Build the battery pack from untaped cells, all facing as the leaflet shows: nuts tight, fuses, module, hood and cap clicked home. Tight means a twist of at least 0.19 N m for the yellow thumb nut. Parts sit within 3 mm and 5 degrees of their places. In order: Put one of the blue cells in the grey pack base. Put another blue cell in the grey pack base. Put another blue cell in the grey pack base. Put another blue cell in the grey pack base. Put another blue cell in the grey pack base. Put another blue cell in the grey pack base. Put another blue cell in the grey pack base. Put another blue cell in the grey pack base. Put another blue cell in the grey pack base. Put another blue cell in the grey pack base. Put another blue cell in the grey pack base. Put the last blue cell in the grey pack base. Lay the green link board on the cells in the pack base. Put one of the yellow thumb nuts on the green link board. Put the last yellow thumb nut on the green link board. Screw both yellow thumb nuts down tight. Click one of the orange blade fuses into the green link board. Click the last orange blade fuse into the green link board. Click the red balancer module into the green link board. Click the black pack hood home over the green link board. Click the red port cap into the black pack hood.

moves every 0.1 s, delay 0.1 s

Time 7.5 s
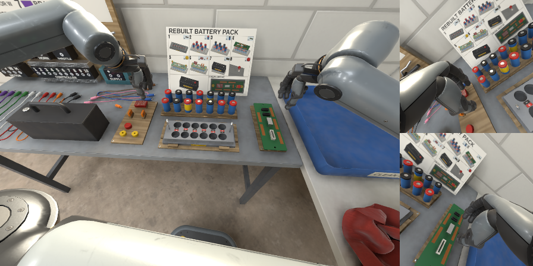C551 R567579349500600500509501600037t517520624i526573625m506573624r487540567e622558259 L447579361500600500492500400038t517481624i526427625m506426624r487460567e380530275 E509552

R461519532500498500500 L477508497
R461519533 L489504499
R461518533501499500500
R460518533
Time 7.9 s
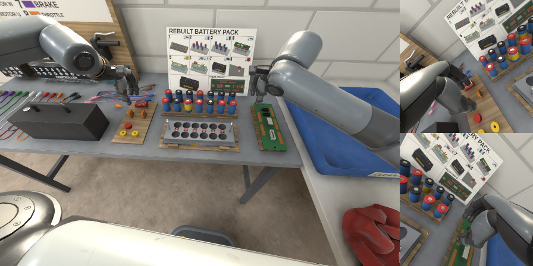C551 R547588365500600499507501600037t517520624i526573625m506574624r487540567e606566282 L436583360500600500494500400038t517481624i526427625m506426624r487459567e379526266 E509552

R466520528501499500500
R478524518
R490521509
R498511503501500501500
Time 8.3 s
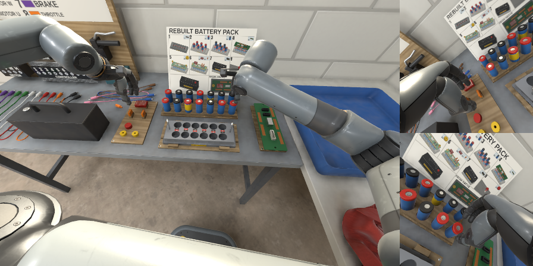C551 R534597376501600499506501600037t517520624i526573625m506574624r487540567e596569289 L436583360500600500494500400038t517481624i526427625m506426624r487459567e379526266 E509552

hold
hold
hold
R502505499
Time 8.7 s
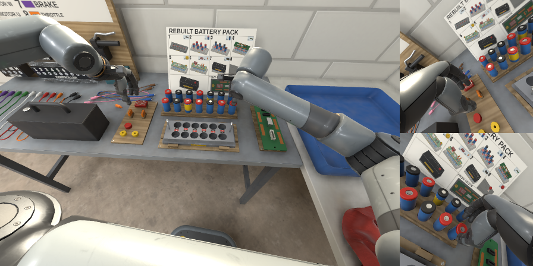C551 R533599376500600500506500600037t517520624i526573625m506574624r487540567e596570289 L436583360500600500494500400038t517481624i526427625m506426624r487459567e379526266 E509552

R504511498
R503514499
R501513499e502502498
R500508500
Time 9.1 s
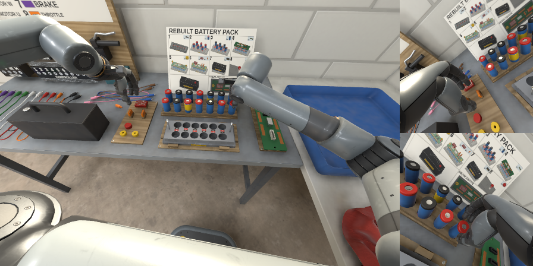C551 R534603376500600500506500600037t517520624i526573625m506574624r487540567e596572288 L436583360500600500494500400038t517481624i526427625m506426624r487459567e379526266 E509552

hold
hold
hold
Rt500506500i500495500m500495500
Ri499490500m500489500
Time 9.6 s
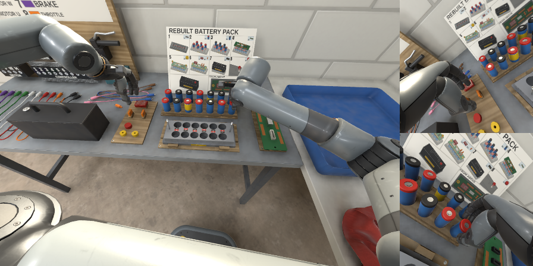C551 R534604376500600500506500600034t517522624i526572625m506572624r487540567e597572287 L436582360500600500494500400038t517481624i526427625m506426624r487459567e379526266 E509552

Rt500506500i500495500m500495500
Rt500501500i500501500m500498500
R500500499t500507498i500499499m500499499r500500499
Rt501513497i500494499m500495498r500500497
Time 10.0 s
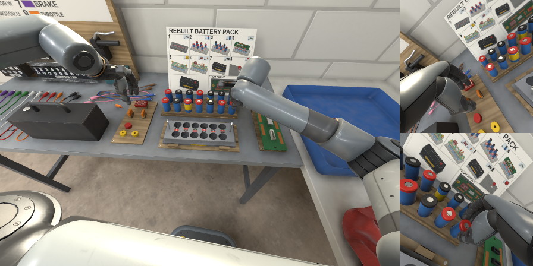C551 R534604376500600500506500600027t517524624i526569625m506568625r487540567e597572287 L436582360500600500494500400038t517481624i526427625m506426624r487459567e379526266 E509552

Rt501516495i499491498m500492497
Rt501515496r500500497
R500494500t502515496m500491497r500500497
R500484500r500500497
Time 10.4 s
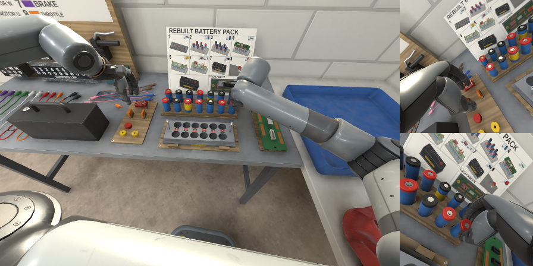C551 R534604376500600500506500600024t517527623i525568625m506568625r487540563e597571287 L436582360500600500494500400038t517481624i526427625m506426624r487459567e379526266 E509552

R497476495r500500497
R493474486
R488478476m500492497r500501497
R483489467
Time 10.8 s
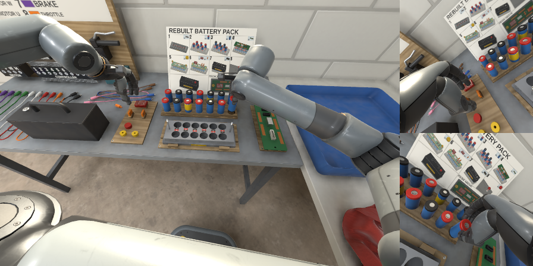C551 R532595372500600500506500600024t517527623i525567625m506567624r487540560e597569288 L436582360500600500494500400038t517481624i526427625m506426624r487459567e379526266 E509552

R480498461
R479500460t501515496r500501498e503504496
R482502465
R487504474
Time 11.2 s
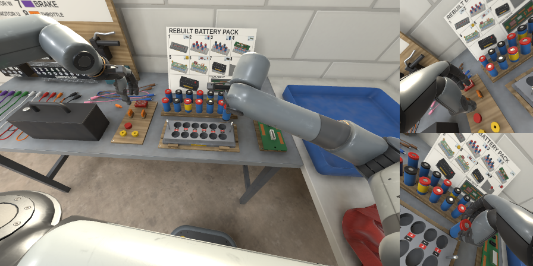C551 R523594353500600501506499600024t517527623i525567625m506567624r487542557e599571286 L436582360500600500494500400038t517481624i526427625m506426624r487459567e379526266 E509552

R492504485
R497503494
hold
hold
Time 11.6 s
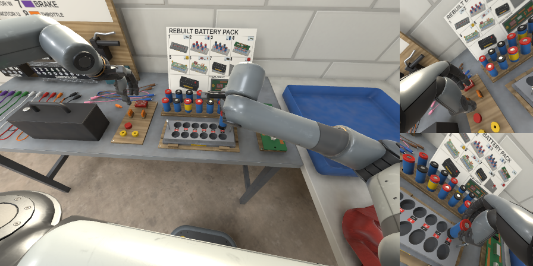C551 R521595349500600500506500600024t517527623i525567625m506567624r486542556e599572286 L436583360500600500494500400038t517481624i526427625m506426624r487459567e379526266 E509552

hold
R500506500
R499514501
R499520501
R500519500
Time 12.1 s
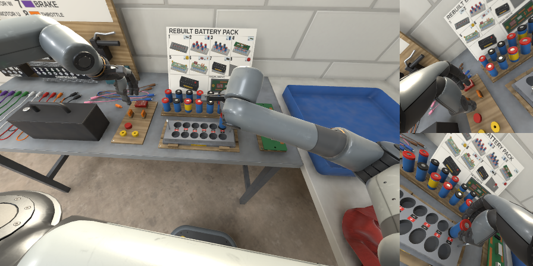C551 R521598350500600500506500600024t517527623i525567625m506567624r486542556e599573285 L436583360500600500494500400038t517481624i526427625m506426624r487459567e379526266 E509552

R500512499
hold
R500500500
hold
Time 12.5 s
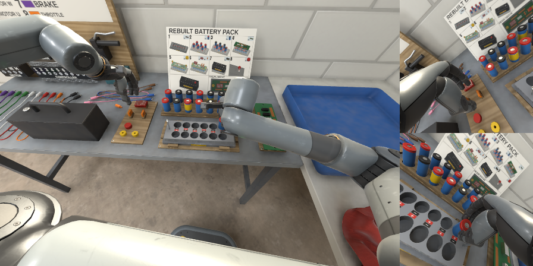C551 R521604350500600500506500600024t517527623i525567625m506567624r486542556e599576284 L436583360500600500494500400038t517481624i526427625m506426624r487459567e379526266 E509552

Rt501511498i500494499m500494498
Rt500504499i500498499m500498499
Rt500499500i500501500m500501500
Rt500499500i500502500
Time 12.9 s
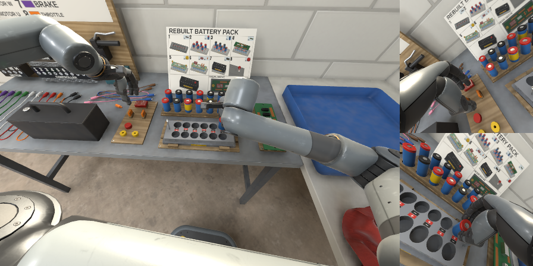C551 R521604350500600500506500600026t516525624i525568624m506568624r486542556e599576284 L436583360500600500494500400038t517481624i526427625m506426624r487459567e379526266 E509552

Rt500499500i500502500m500502500
Rt500498500i500503500m500503500
Rt500496500i500504500m500505500r500499502
Rr500499505
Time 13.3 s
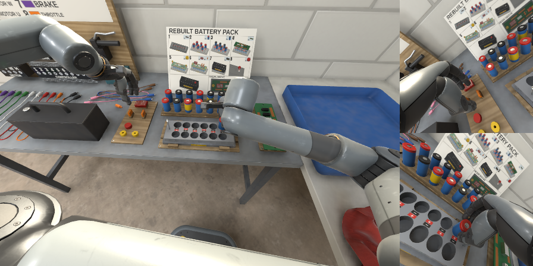C551 R521604350500600500506500600032t516523624i526572625m506572625r487542557e599576284 L436583360500600500494500400038t517481624i526427625m506426624r487459567e379526266 E509552

Rm500502500r500498506
Rr500499506
R500497500r500500505
R500487500r500500504
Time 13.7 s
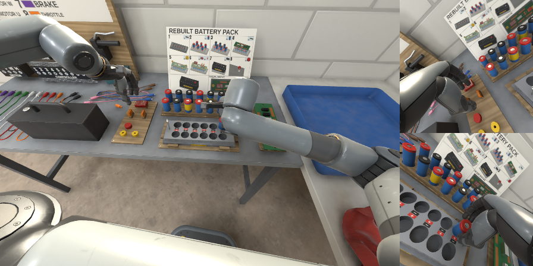C551 R521604350500600500506500600036t516520624i526573625m506574625r487540564e599576284 L436583360500600500494500400038t517481624i526427625m506426624r487459567e379526266 E509552

R500476503
R501476517e495484511
R502482532
R501491541
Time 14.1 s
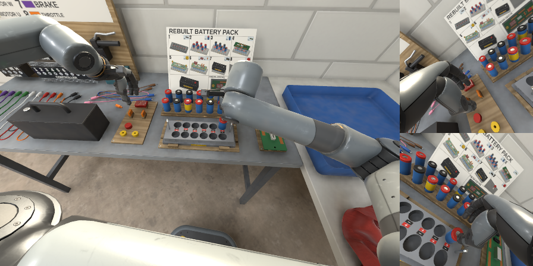C551 R521595355500600500506500600036t516520624i526573625m506574625r487540567e598572287 L436583360500600501494501400038t517481624i526427625m506426624r487459567e379526266 E509552

R502498544
R502503540
R502507532
R501514519
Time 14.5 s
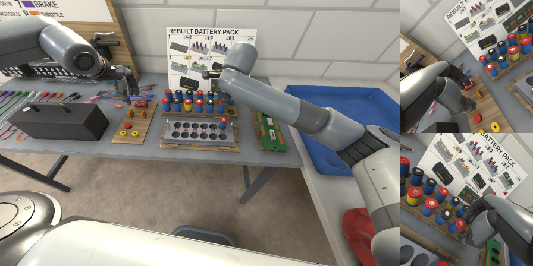C551 R522594373500600499506501600036t516520624i526573625m506574625r487540567e591568293 L436583360500600500494500400038t517481624i526427625m506426624r487459567e379526266 E509552

R501520508
R500522502
R500520500
R500512499
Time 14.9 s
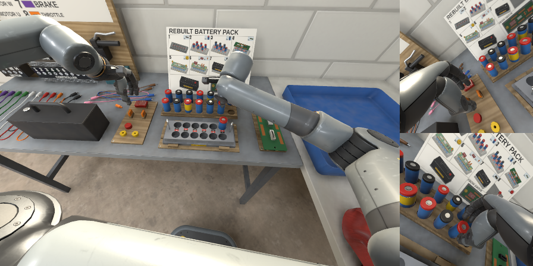C551 R522604377500600500506500600036t516520624i526573625m506574625r487540567e588572293 L436583360500600500494500400038t517481624i526427625m506426624r487459567e379526266 E509552

hold
R500500500
hold
Rt501503500i500497500m500497500
Rt501505500i499492500m500491500
Rt500505500i500495500m500495500
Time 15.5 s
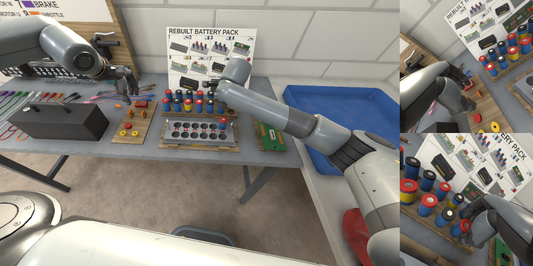C551 R522605377500600500506500600035t516521624i526573625m506573625r487540567e589572293 L436583360500600500494500400038t517481624i526427625m506426624r487459567e379526266 E509552

Rt500504500i500495500m500495500
Rt500502499i500499499m500498499
Rt501508498i500496499m500496498r500500498
Rt501514496i500494498m500493497r500500497
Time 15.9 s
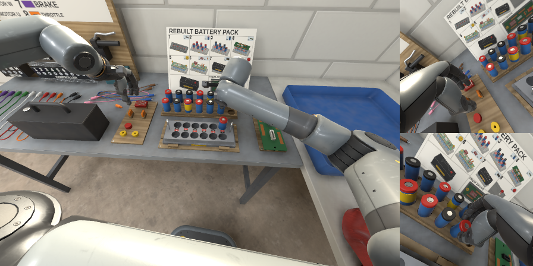C551 R522605377500600500506500600027t517524624i525567625m506567625r487540567e589572293 L436583360500600500494500400038t517481624i526427625m506426624r487459567e379526266 E509552

Rt501515496i499493498r500500497
R500497500m500493498r500500497
R500488500i499493499m500492498r500500497
R500477500r500500497e501488504
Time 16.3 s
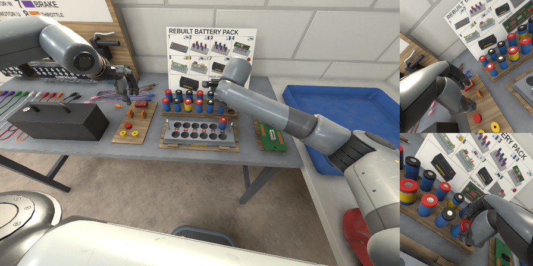C551 R522605377500600500506500600024t517526623i525567624m506567624r487540563e589572293 L436583360500600500494500400038t517481624i526427625m506426624r487459567e379526266 E509552

R500465500r500500497e501481506
R500457498
R497459490t502514497r500501498
R494467480
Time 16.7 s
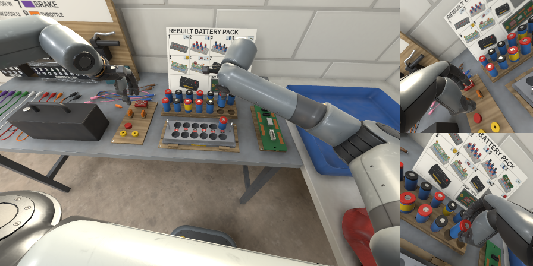C551 R522588376500600500506500600024t517526623i525567625m506567625r487540559e589564295 L436583360500600500494500400038t517481624i526427625m506426624r487459567e379526266 E509552

R491480468
R489493458r500501498
R487499454
R487500453e506505495
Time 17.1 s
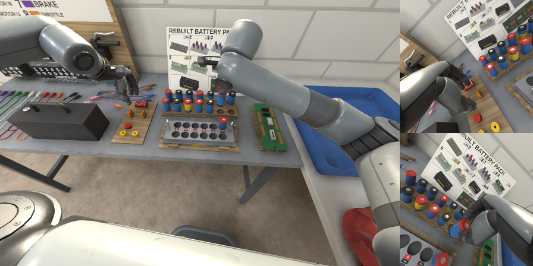C551 R518581363500600500506500600024t517526623i525567625m506567625r487541558e591564294 L436583360500600500494500400038t517481624i526427625m506426624r487459567e379526266 E509552

R487501453e505504496
R487501456e504498498
R490506467e505491499
R494511480e505496498
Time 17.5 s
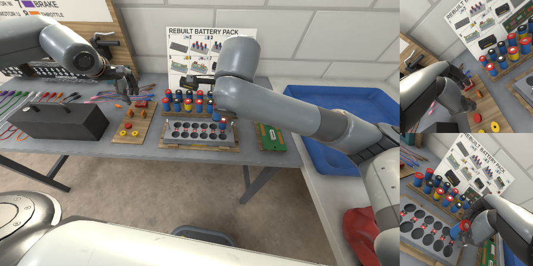C551 R513582343500600501506499600024t517526623i525567625m506567625r487542556e593565292 L436583360500600500494500400038t517481624i526427625m506426624r487459567e379526266 E509552

R497508491
hold
hold
hold
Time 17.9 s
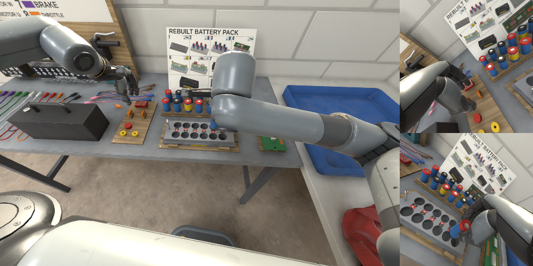C551 R511585338500600500506500600024t517526623i525567625m506567625r487542556e594565291 L436583360500600500494500400038t517481624i526427625m506426624r487459567e379526266 E509552

R500511500
R500523501
R500527501
R500524500
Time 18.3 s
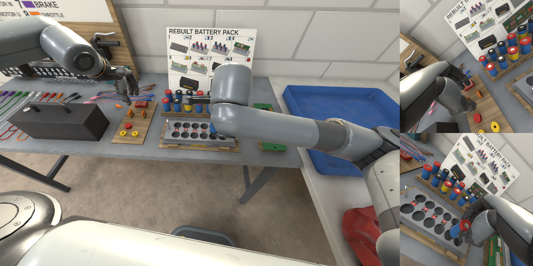C551 R511591338500600500506500600024t517526623i525567625m506567625r487542556e595567291 L436583360500600500494500400038t517481624i526427625m506426624r487459567e379526266 E509552

R500520499
R500516500
R500517500
R500517499
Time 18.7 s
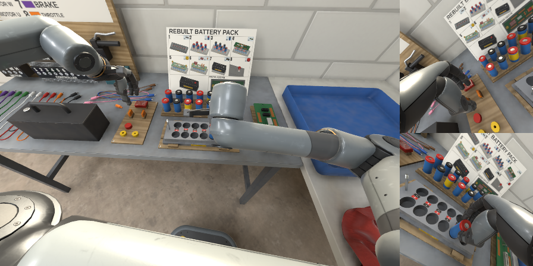C551 R511600338500600500506500600024t517526623i525567625m506567625r487542556e595571289 L436583360500600500494500400038t517481624i526427625m506426624r487459567e379526266 E509552

R500511499
hold
hold
R500500500t501510498i500494499m500494498r500501500
Rt500504499i500498499m500498499r500501500
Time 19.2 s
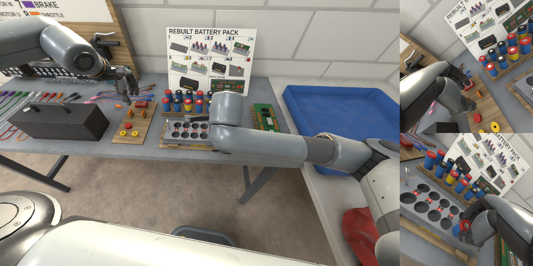C551 R511604338500600500506500600024t517526623i525567625m506567625r487542556e596573288 L436583360500600500494500400038t517481624i526427625m506426624r487459567e379526266 E509552

Rt500499500i500501500m500501500r500499500
Rt500499500i500502500r500499500
Rt500499500i500502500m500502500
Rt500498500i500503500m500503500
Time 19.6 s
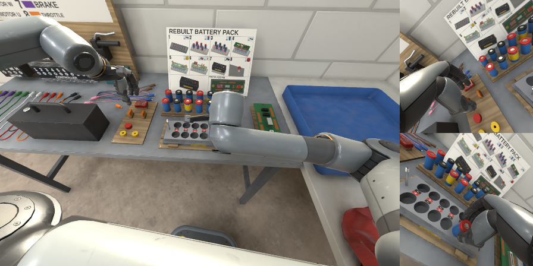C551 R511604338500600500506500600028t517523623i525568625m506568625r487542556e596573288 L436583360500600500494500400038t517481624i526427625m506426624r487459567e379526266 E509552

Rt500495500i501506500m500506500r500500502
Ri500505500r500499505
Rt500498500r500498506
Rr500499506
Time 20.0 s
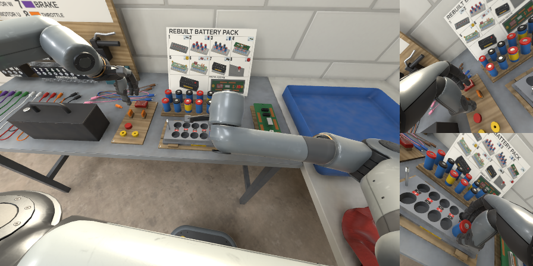C551 R511604338500600500506500600038t517519623i526574625m506574625r487540561e596573287 L436583360500600500494500400038t517481624i526427625m506426624r487459567e379526266 E509552

R500497500r500500505
R500484501i500499500e500491504
R499473505r500500502e498486508
R496476522e491486512
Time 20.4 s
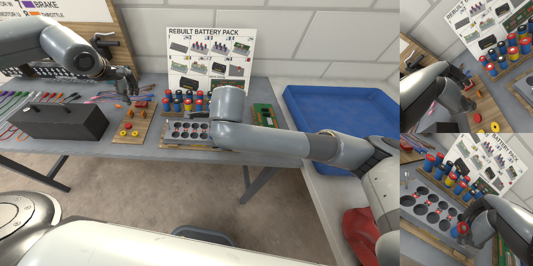C551 R511598339500600500506500600038t517519623i526574625m506574625r487540566e595570289 L436583360500600500494500400038t517481624i526427625m506426624r487459567e379526266 E509552

R491486539m500499500
R488493548
R488498551
R488500551
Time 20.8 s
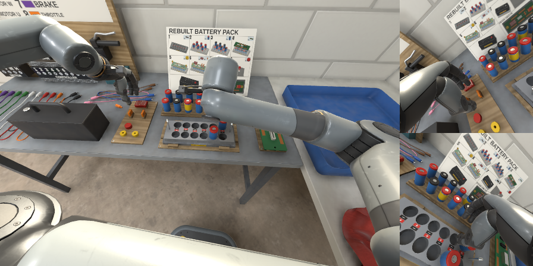C551 R507594355500600499506501600037t517519623i526573625m506573625r487540566e589566294 L436583360500600500494500400038t517481624i526427625m506426624r487459567e379526266 E509552

R489500551
R489500551e470488514
R488501550e468486513
R489502548
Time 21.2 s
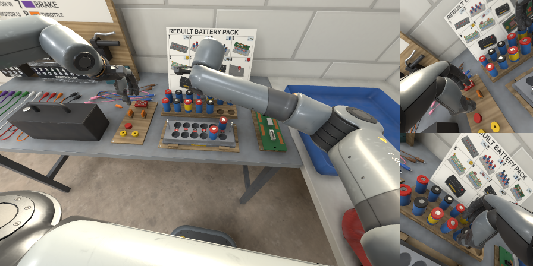C551 R502594378501600499506501600037t517519623i526573625m506573625r487540566e576562301 L436583360500600500494500400038t517481624i526427625m506426624r487459567e379526266 E509552

R490504542
R494512527
R498520513
R500524505
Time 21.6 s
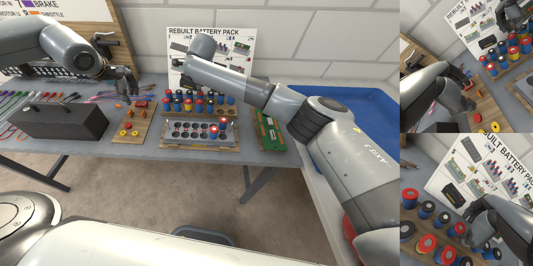C551 R498598394500600499506501600037t517519623i526573625m506573625r487540566e561560305 L436583360500600500494500400038t517481624i526427625m506426624r487459567e379526266 E509552

R501523501
R500515499
hold
hold
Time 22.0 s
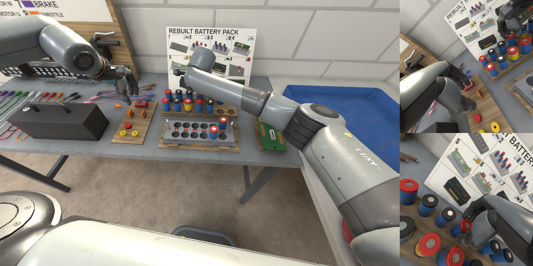C551 R498605394500600500506500600037t517519623i526573625m506573625r487540566e560563304 L436583360500600500494500400038t517481624i526427625m506426624r487459567e379526266 E509552

hold
Rt500502500i500497500m500497500
Rt500508500i499495500m500494500
Rt500511500i499495500
R500500500t500504500i499495500m500494500
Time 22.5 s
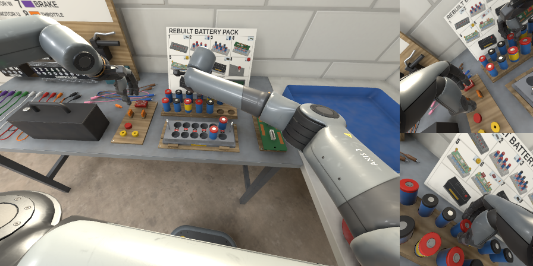C551 R498605394500600500506500600029t517524623i526570625m506569625r487540566e561563304 L436583360500600500494500400038t517481624i526427625m506426624r487459567e379526266 E509552

Rt500498500m500499499
Rt501505499i500497499m500496498
Rt501513497i500496499m500495498r500500497
Rt501515496i500495498m500494498
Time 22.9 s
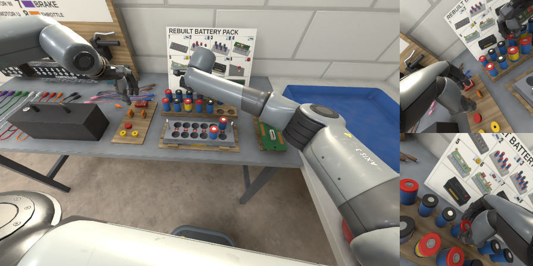C551 R498605394500600500506500600025t517526623i525567625m506568625r487540566e561563304 L436583360500600500494500400038t517481624i526427625m506426624r487459567e379526266 E509552

R500498500t501511498i500496499r500500497
R501488500t501510498r500500497
R502476500r500500497
R502464500t501512497i500495499r500500497
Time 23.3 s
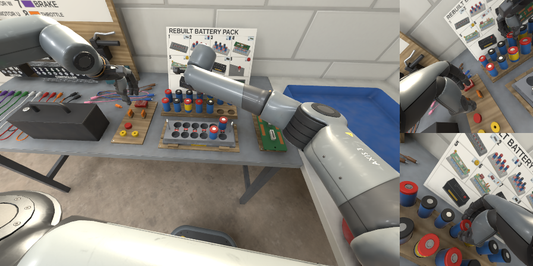C551 R498600394500600500506500600025t517526623i525567625m506568625r487540561e561561304 L436583360500600500494500400038t517481624i526427625m506426624r487459567e379526266 E509552

R500457498i500494499m500493498r500500497e501478503
R501459489t501514496i499493498
R502466478t501515496m500492497r500501498
R504481465
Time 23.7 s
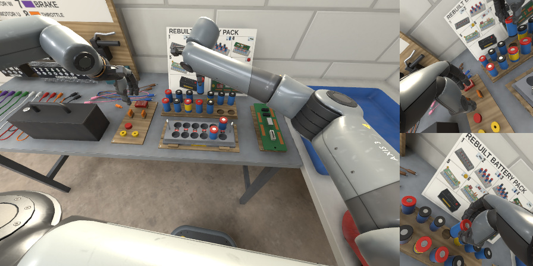C551 R499585391500600500506500600024t517527623i525567625m506568625r487540558e563555305 L436583360500600500494500400038t517481624i526427625m506426624r487459567e379526266 E509552

R505494456r500501499
R505500452e528509492
R505500452t502514496r500501499e527506491
R505500451
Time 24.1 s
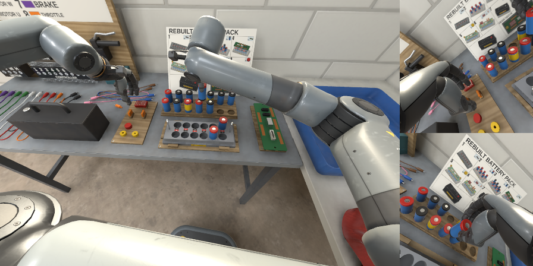C551 R500582372500600501506499600024t516527623i525567624m506568625r487542557e574557302 L436583360500600500494500400038t517481624i526427625m506426624r487459567e379526266 E509552

R504502452
R503514460
R503527471
R502532484
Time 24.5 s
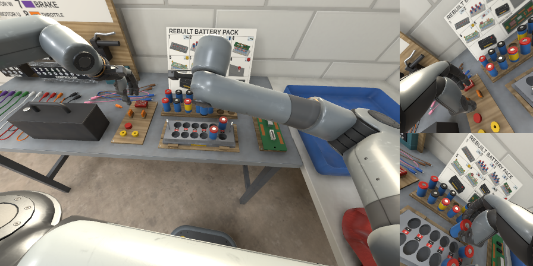C551 R502588352500600501506499600024t517527623i525567624m506568624r486542557e585564298 L436583360500600500494500400038t517481624i526427625m506426624r487459567e379526266 E509552

R500527495
R499516499
hold
hold
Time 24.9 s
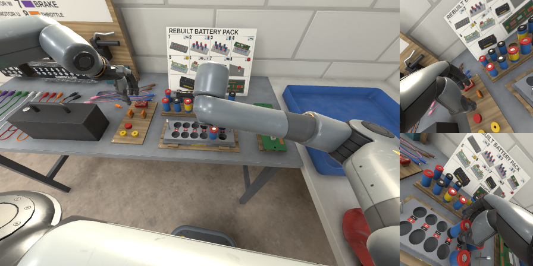C551 R503595350500600500506500600024t517527623i525567624m506568624r486542557e586567296 L436583360500600500494500400038t517481624i526427625m506426624r487459567e379526266 E509552

hold
hold
R500506500
R500514500
R500519500e503505497
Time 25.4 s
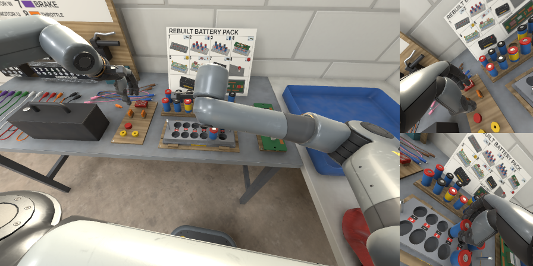C551 R502597350500600500506500600024t517527623i525567624m506568624r486542557e586568296 L436583360500600500494500400038t517481624i526427625m506426624r487459567e379526266 E509552

R500519500
R500512500
hold
hold
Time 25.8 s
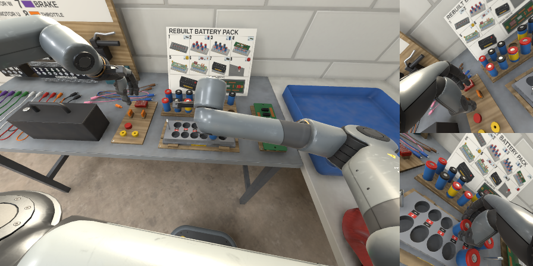C551 R502604350500600500506500600024t517527623i525567624m506568624r486542557e586570295 L436583360500600500494500400038t517481624i526427625m506426624r487459567e379526266 E509552

hold
Rt501507498i500497499m500496499 L511504509
R501497500t500501500i500499500m500499500 L523509520
R502487501t500499500i500501500m500501500 L531514529
R505475500t500499500i500502500m500502500 L535515533
